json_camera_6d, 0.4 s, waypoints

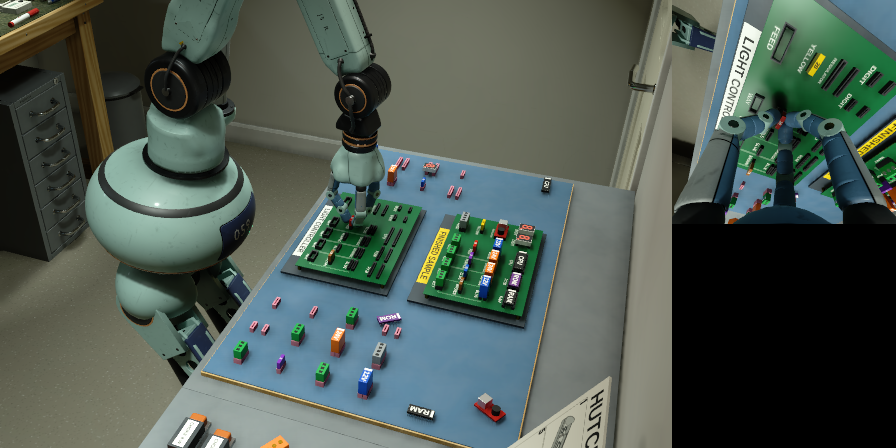R 33 -12 1389, -4 82 58, 93 24 -28, 5, tips 0 -13 147, 7 6 146, -7 6 145. Base. Camera 1684, 1 -83 -56
{"arm": {"position": [0.033, -0.012, 1.389], "rotation": [0.370, -0.523, 0.768, 0.928, 0.244, -0.280], "gripper": 0.005, "thumb": [0.000, -0.013, 0.147], "index": [0.007, 0.006, 0.146], "middle": [-0.007, 0.006, 0.145]}, "base": [0.000, 0.000, 0.000]}

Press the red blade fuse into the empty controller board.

{"arm": {"position": [0.033, -0.013, 1.388], "rotation": [0.370, -0.523, 0.768, 0.928, 0.244, -0.281], "gripper": 0.023, "thumb": [0.000, -0.020, 0.147], "index": [0.017, 0.010, 0.146], "middle": [-0.016, 0.010, 0.146]}, "base": [0.000, 0.000, 0.000]}
